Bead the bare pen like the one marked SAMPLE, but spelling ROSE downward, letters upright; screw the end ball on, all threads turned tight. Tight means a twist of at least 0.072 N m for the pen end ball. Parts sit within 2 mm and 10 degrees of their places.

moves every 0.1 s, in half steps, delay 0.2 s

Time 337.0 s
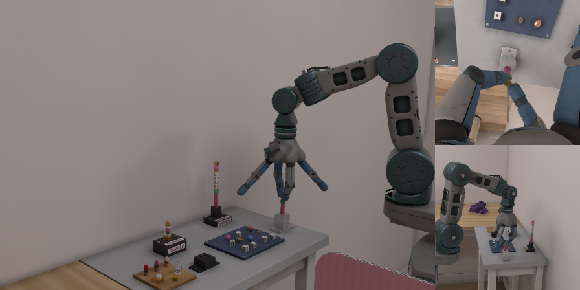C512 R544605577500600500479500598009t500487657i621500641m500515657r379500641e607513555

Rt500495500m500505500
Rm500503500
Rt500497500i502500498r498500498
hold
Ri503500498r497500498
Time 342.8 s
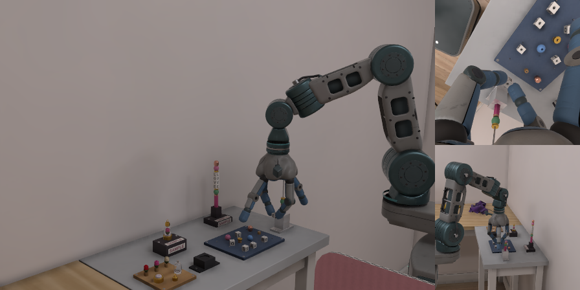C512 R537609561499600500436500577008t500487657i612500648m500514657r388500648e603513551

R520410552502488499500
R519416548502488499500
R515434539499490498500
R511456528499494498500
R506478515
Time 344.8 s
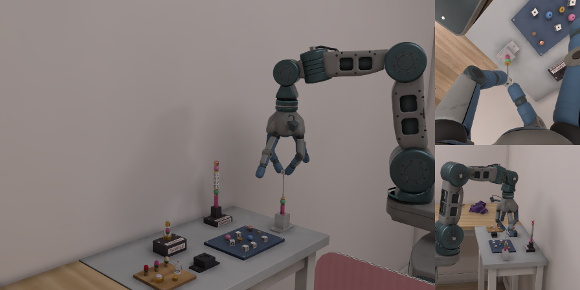C512 R544587578500600500424500566008t500487657i612500648m500514657r388500648e612512556

R500542500
R500552500
R500558500
R502548499
R502530499t500503499m500496498
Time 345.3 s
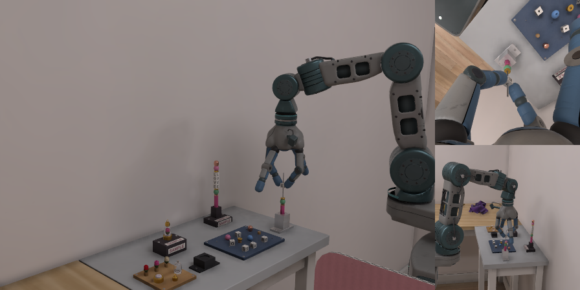C512 R544597578500600500424500565008t500487657i612500648m500514657r388500648e610513557

R500514500t500501500m500499500
Rt500499500m500501500
Rt500497500m500503500
Rt500496500m500504500
hold
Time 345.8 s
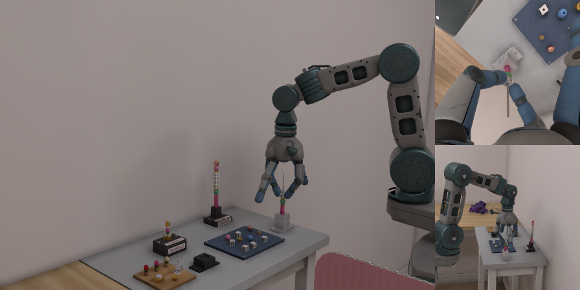C512 R544603578500600500424500565010t500486658i612500648m500515658r388500648e609513558

Rt500498500i505500496m500502500r495500496
Ri508500494r492500494
Rt500499500i509500493r491500493
Ri507500494r493500494
Ri505500496r495500496
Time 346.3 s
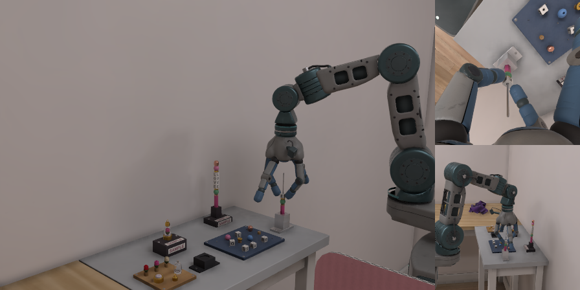C512 R544603578500600500424500565018t500482658i616500645m500519658r384500645e609513558

hold
hold
R500478500
R500454500500498500500
R500432500500496500500
R499422498500494500500
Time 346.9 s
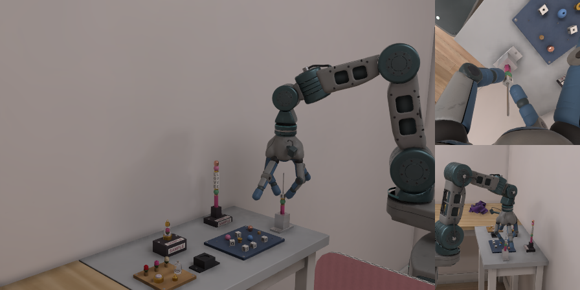C512 R544601578500600500424500565018t500481658i624500638m500519658r376500638e609513557

R494430491500494500500
R488444481
R473462459499494498500
R458474437499492498500
R445488420500492500500
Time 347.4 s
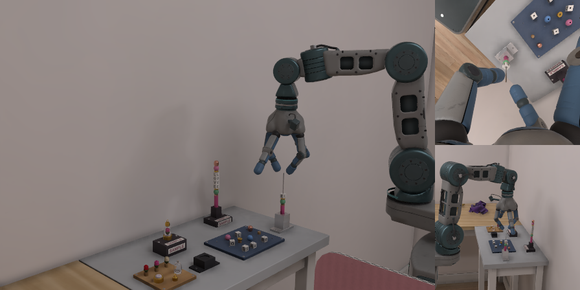C512 R543584576499600500422499562018t500481658i624500638m500519658r376500638e612512555

R440500414500492500500
R442516411500492500500
R442530413500492500500
R447546420500492500500
R451562429501492502500
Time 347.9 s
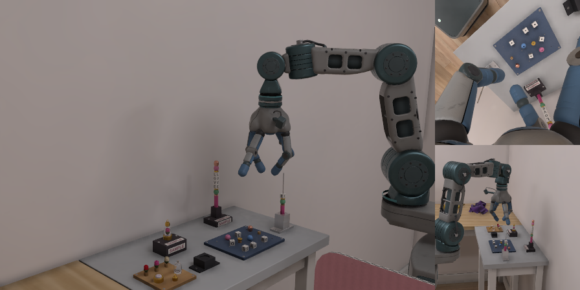C512 R529582556500600500418500557018t500481658i624500638m500519658r376500638e601513548

R460580443499492503500
R469590454
R482594471
R489590483
R495570493
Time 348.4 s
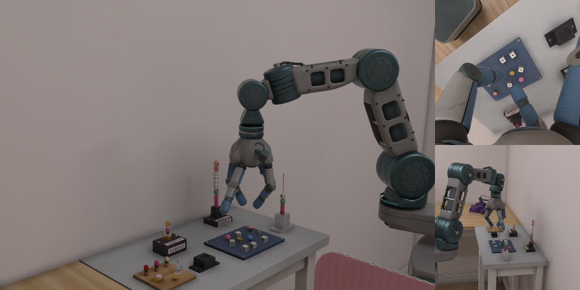C512 R518599538500600500414500551018t500481658i624500638m500519658r376500638e587517541

R499550498
R502526499
hold
hold
hold
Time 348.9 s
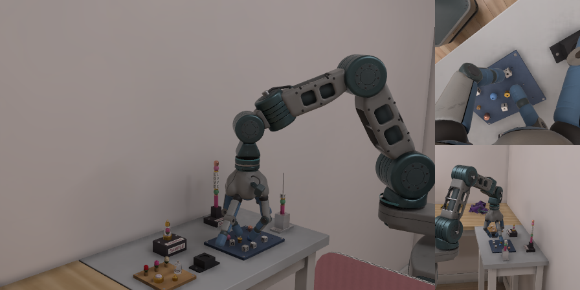C512 R516616535500600500414500551018t500481658i624500638m500519658r376500638e581520540

hold
R499514503500502500500
R499528503500504500500
R501532502
R500528500
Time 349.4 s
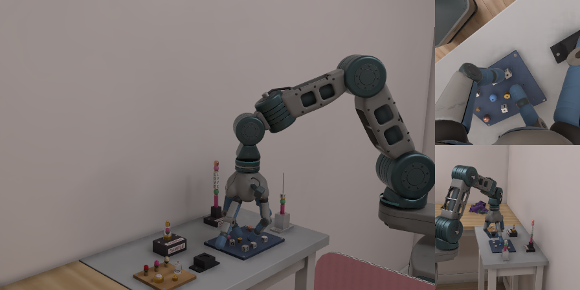C512 R516618535500600500415500552018t500481658i624500638m500519658r376500638e581520540

R500520500
R500514500
R500510500
hold
R500502500
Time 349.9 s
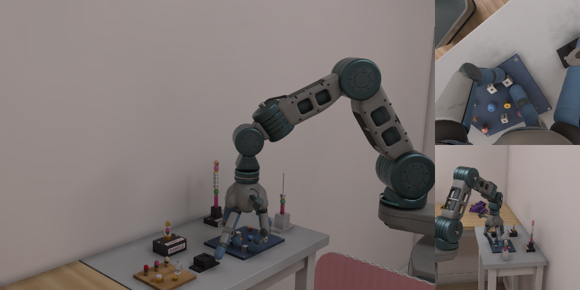C512 R516624536500600500415500553018t500481658i624500638m500519658r376500638e578522540

Rt500505500m500495500
hold
Rt500505500m500495500
Rt500505500m500495500
Rt500502499m500497498
Rt500503498i497500502m500495497r502500502
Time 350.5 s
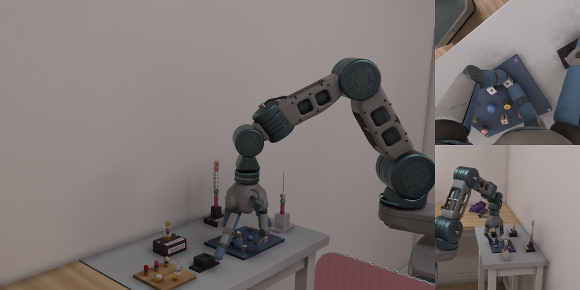C512 R516624535500600500415500553010t500485658i624500638m500515658r376500638e578522540

Rt500504498i496500504m500493497r504500504
Ri494500505r505500504
Ri493500505r504500504
Ri495500504r504500503
Ri495500504r504500503
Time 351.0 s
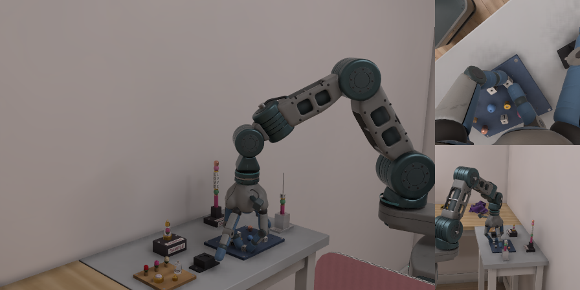C512 R516624535500600500415500553008t500487658i620500642m500514658r380500642e578522540

hold
Ri497500502r504500503
R501496502e502502506
R501484502e509500507
R503462501
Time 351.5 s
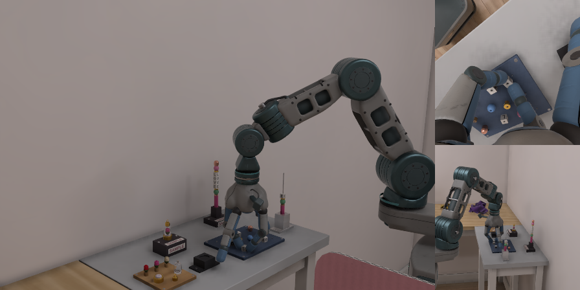C512 R516624535500600500415500553008t500487658i613500647m500514658r385500646e578522540

R503438501
R505420507
R510408515
R516402524
R522404534
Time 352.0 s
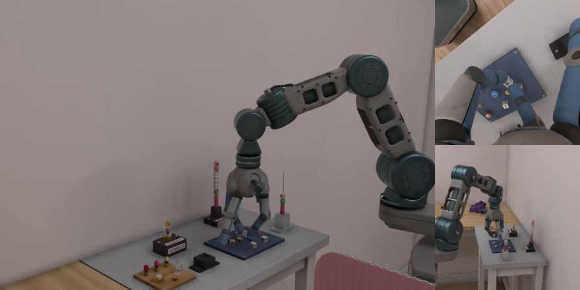C512 R517612536499600500415500553008t500487658i612500648m500514658r387500647e584519541

R531414546
R537422556
R543434567
R550446573
R554458578501498497500
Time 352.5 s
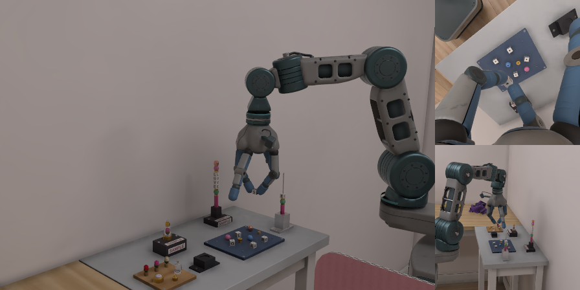C512 R523588546499600500415499553008t500487658i612500648m500514658r387500647e596515545

R556470583
R554482582
R551492577
R544498562
R532502548
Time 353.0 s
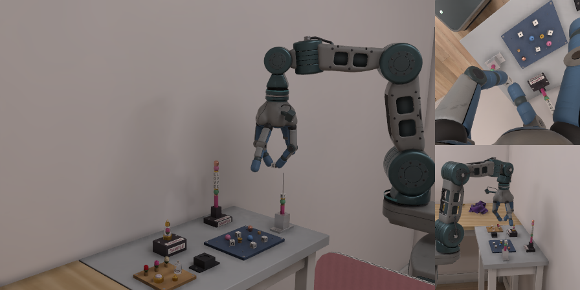C512 R537578567500600500414500552008t500487658i612500648m500514658r387500647e608513552

R518502529
R507502512
R503500501500500500500
hold
R500500500
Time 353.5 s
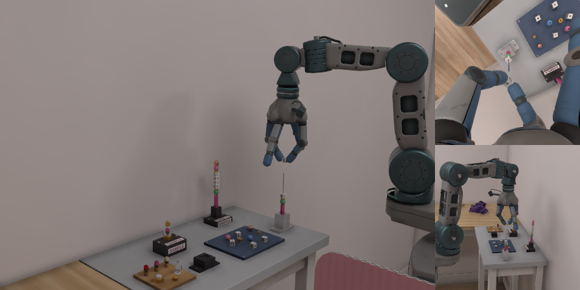C512 R544578578500600500415500552008t500487658i612500648m500514658r387500647e613512555

hold
R497508499
R495520498
R495528498
R497526499
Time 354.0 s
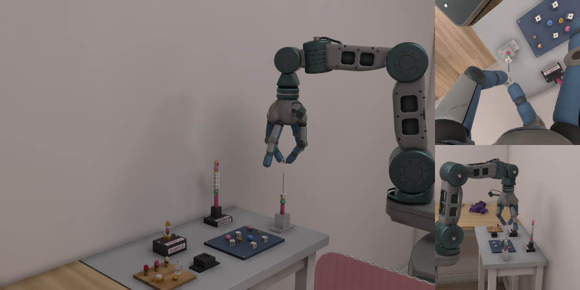C512 R544579578500600500414500552008t500487658i612500648m500514658r387500647e613512555

R500522500
R501516502
R500512500
R500512500
R500514500
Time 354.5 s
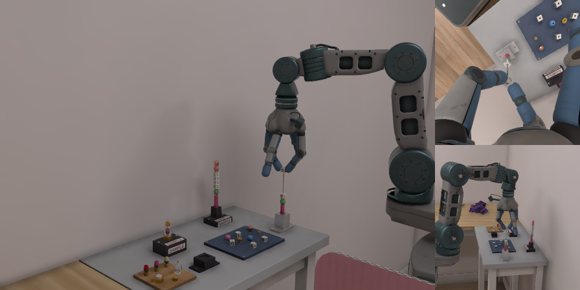C512 R544585578500600500414500552008t500487658i612500648m500514658r387500647e612513556

R500516500
R500522500
R500530500
R500538500
R502546499e495502510
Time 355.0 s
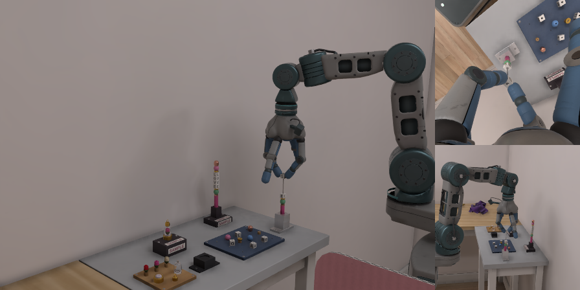C512 R544590578500600500414500552008t500487658i612500648m500514658r387500647e611513556

R502542499
R501530502
R500516500t500502499m500497498
R500508500t500501500m500501500
Rt500498500m500502500
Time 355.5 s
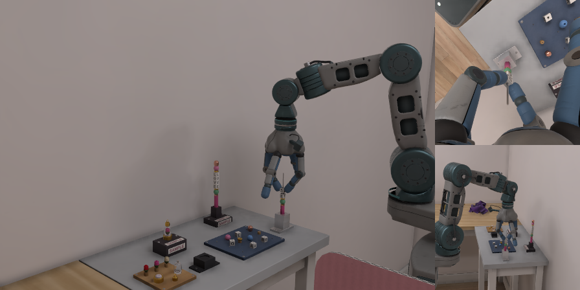C512 R544599578500600500414500552008t500487658i612500648m500514658r387500647e610513558

Rt500496500m500504500
Rt500494500i503500498m500505500r497500498
Rt500496500i508500494m500503500r493500494
Ri509500493r492500493
Ri508500493m500500499r493500494
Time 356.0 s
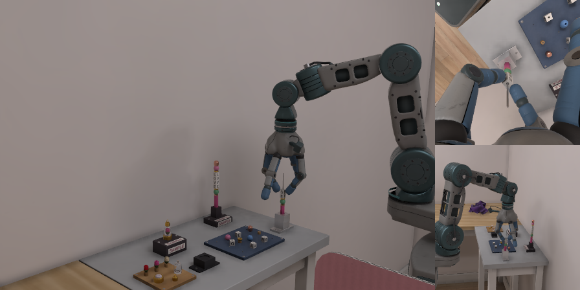C512 R544600578500600500414500552018t500481658i613500647m500519658r386500646e610513558

Ri505500495r495500496
Ri503500497r497500497
Rr498500498
Rr499500499
hold
R500488500500498500500i501500500
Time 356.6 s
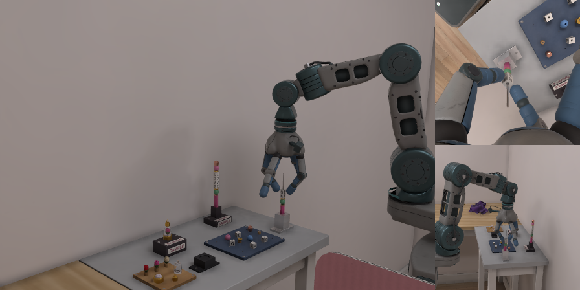C512 R544600578500600500414500552019t500481658i623500639m500519657r377500638e610513558

R500468500500496500500
R502448499500492500500
R500434500500486500500
R496440495500482500500
R487462488500484500500
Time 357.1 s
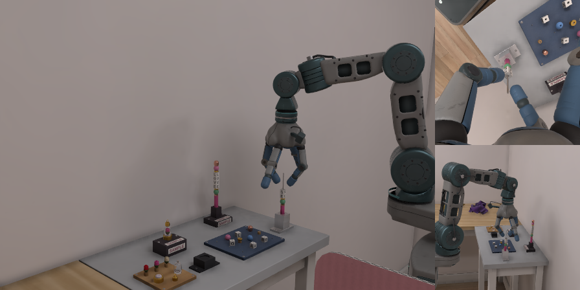C512 R544592578500600500412500548019t500481658i624500638m500519657r376500638e611513557

R473488476500484500500
R457512461500480500500
R445532448499476498500
R436544441500472500500
R433552438500470500500
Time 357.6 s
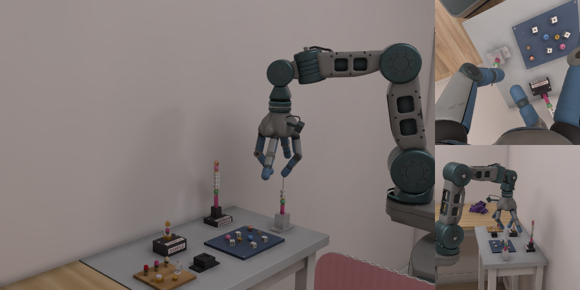C512 R537587571500600500405500532019t500481658i624500638m500519657r376500638e608513556

R432554436501470502500
R435558437501474502500
R435558439501484502500
R439560442500492500500
R445560448
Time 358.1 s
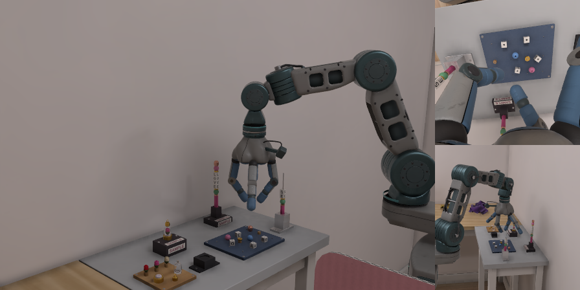C512 R520601555501600500400501508019t500481658i624500638m500519657r376500638e591517551

R459554460
R473542476
R487528488
hold
R499502498
